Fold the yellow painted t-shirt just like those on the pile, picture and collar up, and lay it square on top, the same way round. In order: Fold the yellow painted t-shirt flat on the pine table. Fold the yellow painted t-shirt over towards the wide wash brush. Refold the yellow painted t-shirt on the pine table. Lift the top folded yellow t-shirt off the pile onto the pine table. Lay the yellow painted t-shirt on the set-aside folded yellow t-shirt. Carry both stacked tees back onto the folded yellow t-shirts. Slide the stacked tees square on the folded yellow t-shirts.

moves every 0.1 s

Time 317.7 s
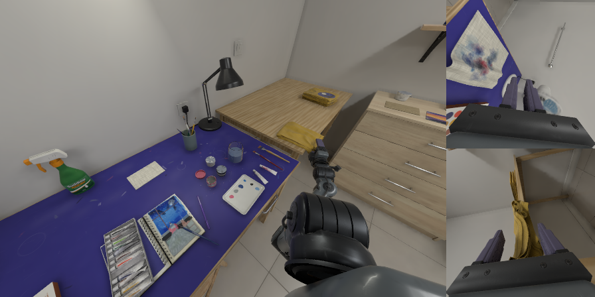C543 R634640408531500595500600500070e558658292 L377597184409541510460409505018e463645136 E428542

R500503500
R500503500
R500502500
hold
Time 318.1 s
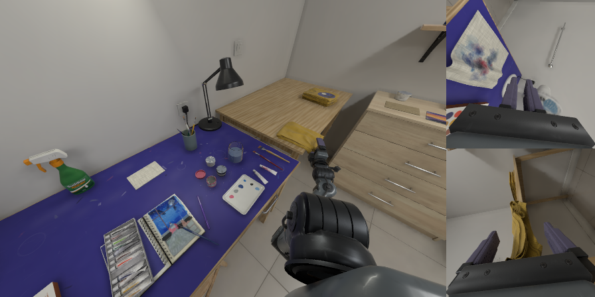C543 R634641408531500595500600500094e558658292 L377597184409541510460409505018e463645135 E428542

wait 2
R498500499
R495500498
R493500497
R493500496
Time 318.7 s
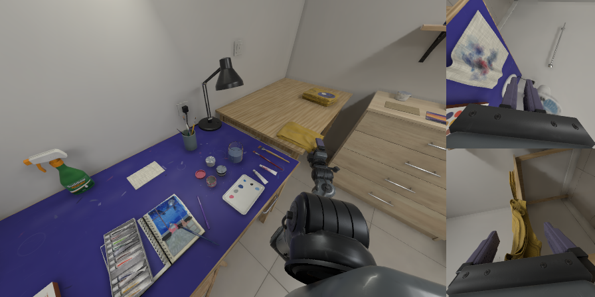C543 R632641407531500595500600500094e556658291 L377597184409541510459409504018e463645135 E428542

R493500496e491501498
R493500496e491501499
R494500497
R495500497
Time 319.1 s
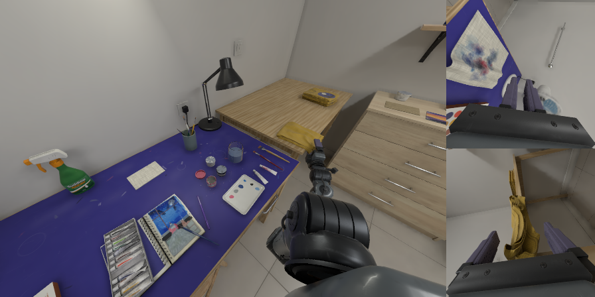C543 R629641405531500595500600500094e553659290 L377597184409541510460409505018e463645135 E428542

hold
hold
hold
R501500499502500502500
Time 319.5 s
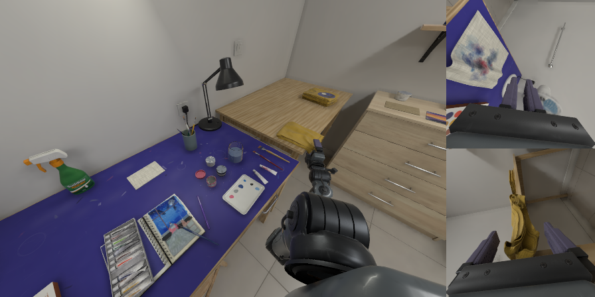C543 R628641405531500595500600500094e552659289 L377597184409541510460409505018e463645135 E428542

R502501497505500505500
R503501496507500507500
R504501496508500508500
R504500497508500508500
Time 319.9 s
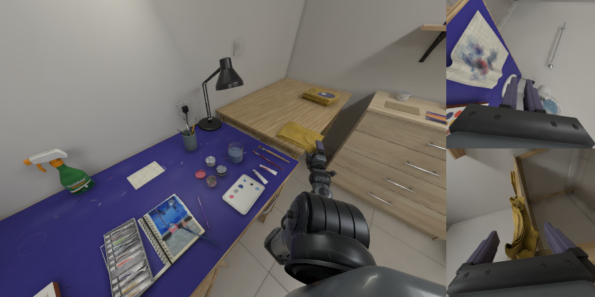C543 R629641403531493595491599510094e551659290 L377597184409541510460409505018e463645136 E428542

R504501497508500508500
R504501496508500508500
R503501496508500508500
R503502497508500508500e494499507
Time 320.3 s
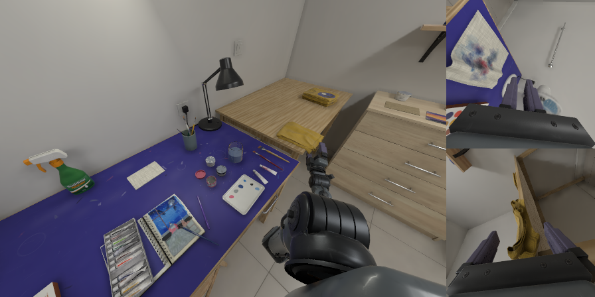C543 R631642402532485594479595522094e549659291 L377597184409541510459409504018e463645136 E428542

R504501497507500508500
R503501497507500507500
R503501497507500507500
R503501497507500507500e502501496
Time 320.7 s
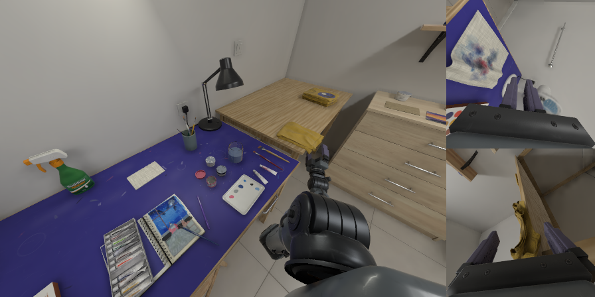C543 R632642401534479592469590532094e547658293 L377597184409541510459409504018e463645135 E428542

R503501497507500507500
R504501496507500507500
R503501497507500507500
R502501498507500507500e499500500
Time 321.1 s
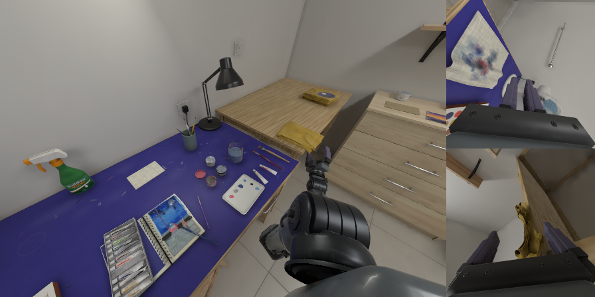C543 R634643399537472589459581542094e547658293 L377597184409541510459409505018e463645136 E428542

R501499499505500505500
R501497499e503501495
R501495499e504501494
R501494499500500500500e502500497
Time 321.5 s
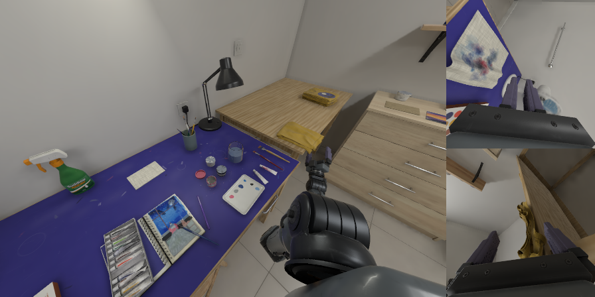C543 R634642398538470587455577546094e548659291 L377597184409541510459409505018e463645136 E428542

R501494500
R500495500
R500494500
R500494500
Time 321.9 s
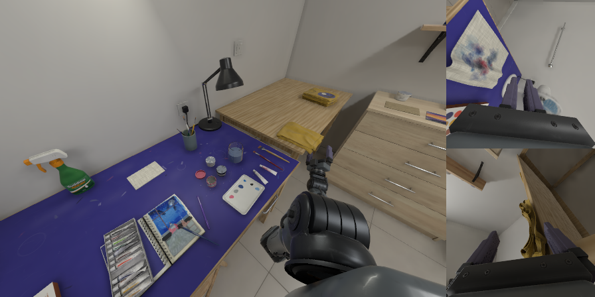C543 R634639398538470587455577546094e548659291 L377597184409541510460409504018e463645135 E428542

R500494500498500498500
R500495500497500497500
R500495500497500497500
R500495501497500496500
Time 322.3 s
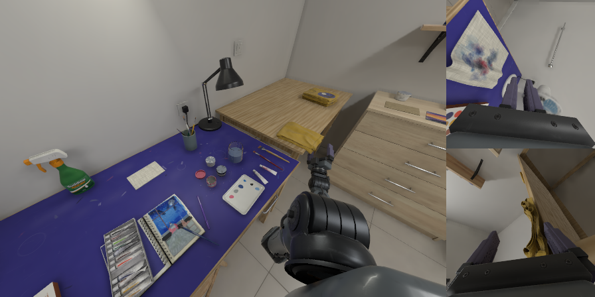C543 R634637398537472588458580543094e549659290 L377598184409541510459409505018e463645135 E428542

R500495501496500496500
R500495501496500497500
R499495501497500497500
R499497500498500498500
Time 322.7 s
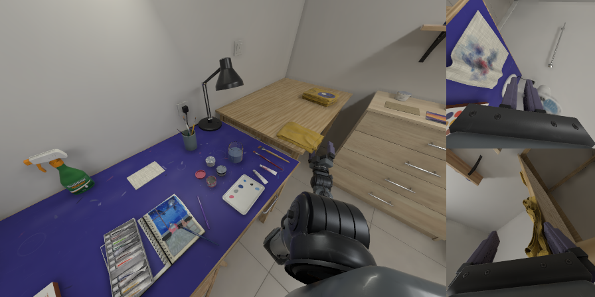C543 R634634399536475590462584539094e551659289 L377598184409541510459409505018e463645135 E428542

R500499500499500499500
hold
hold
hold
R499502501499499499500
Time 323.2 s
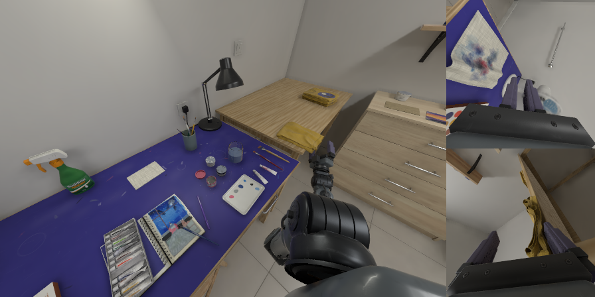C543 R634634399536475590463585538094e551659289 L377598184409541510459409505018e463645135 E428542

R499504501498498497500
R499505501498498496500
R499506501497498495500
R499506502497498495500
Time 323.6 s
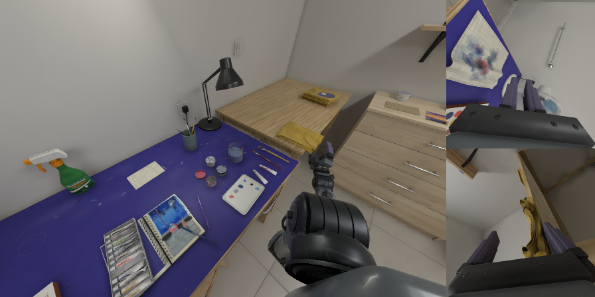C543 R634637400531477592468589533094e554659287 L377598184409541510459409505018e463645135 E428542

R499505502497498496500
R498505502497498496500
R498506502497497495500
R498506502497497495500
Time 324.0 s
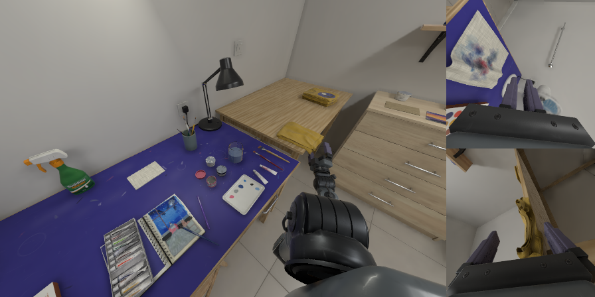C543 R633639400526479594473592528094e558659285 L377597184409541510460409505018e463645135 E428542

R498504503497497495500
R497503504495496494500
R496503505494496492500e513498498
R496503505495496492500
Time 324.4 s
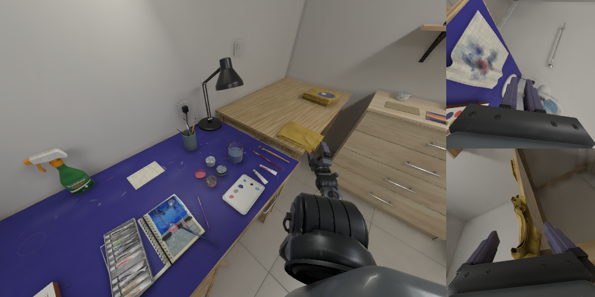C543 R632641402519484597481596519094e563658284 L377597184409541510459409505018e463645136 E428542

R496503505495495493500
R495503505494495493500
R496503505494496494500
R496502505496497495500
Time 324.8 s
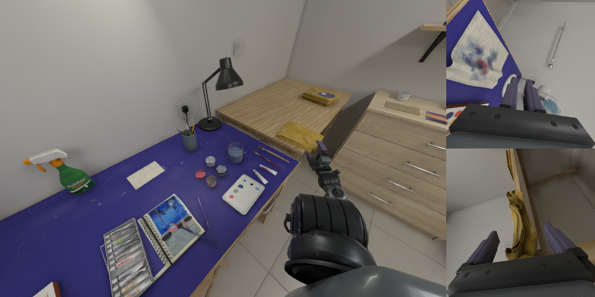C543 R630642405511491599490599510094e570656282 L377597184409541510459409505018e463645136 E428542

R496500504497498496500
R496499504497498497500
R496499504497498498500
R497500504498498498500
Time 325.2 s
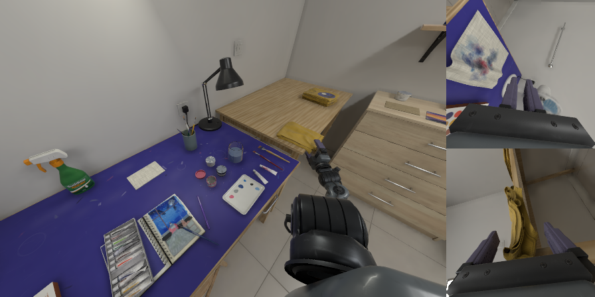C543 R628642407508495600494600506094e573655282 L377597184409541510459409504018e463645136 E428542

R496500505498498497500
R496500505497498497500
R496499504497498497500
R496499504498498497500
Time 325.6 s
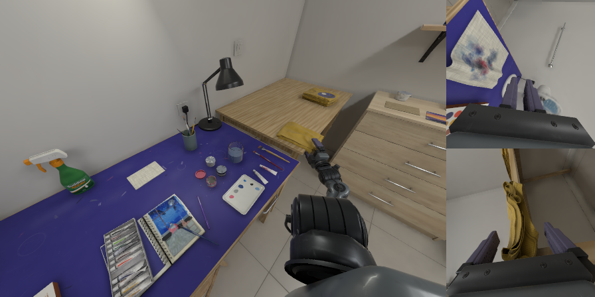C543 R627642408505498600498600502094e575654282 L377597184409541510460409505018e463645135 E428542

R497499504498498498500
hold
R499500501
hold
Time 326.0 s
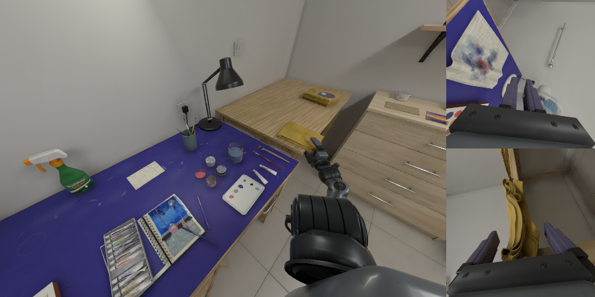C543 R626641410503500600500600500094e577654283 L377597184409541510459409504018e463645135 E428542

hold
hold
R501497500
R501495500
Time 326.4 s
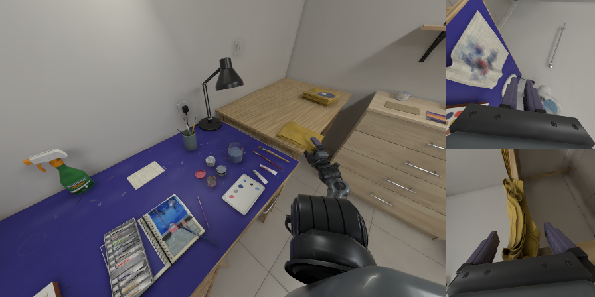C543 R626641410503500600500600500094e577654283 L377597184409541510460409505018e463645135 E428542

R500494500
R500494500
R500494500
R500494500
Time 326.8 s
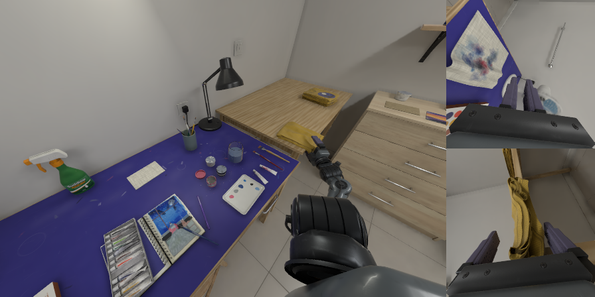C543 R626638410503500600500600500094e577654283 L377597184409541510460409505018e463645135 E428542

R500495500e499500503
R501495499
R501495498
R502496497
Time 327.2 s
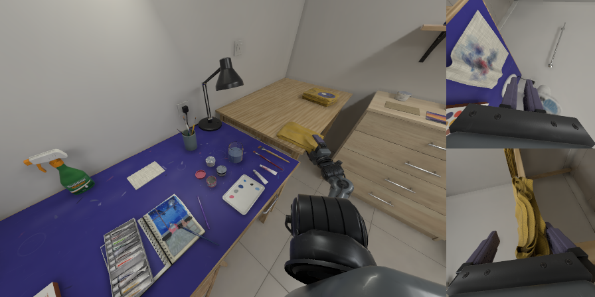C543 R626636409503500600500600500094e577653283 L377597184409541510460409504018e463645135 E428542

R503498497
R503498497
R503497498
R503498497
